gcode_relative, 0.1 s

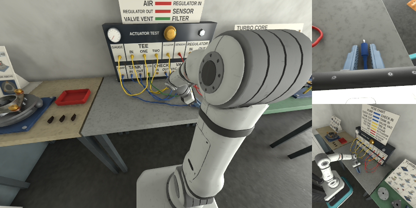R 404 -172 856, -16 -73 -66, -98 21 0, 23. Base. Camera 5 139 1278, 72 -10 -69, -14 -99 0

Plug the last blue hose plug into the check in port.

G91 G1 X-0.9 Y0.1 Z0.6 A0.0 B0.0 C0.0 S0.3
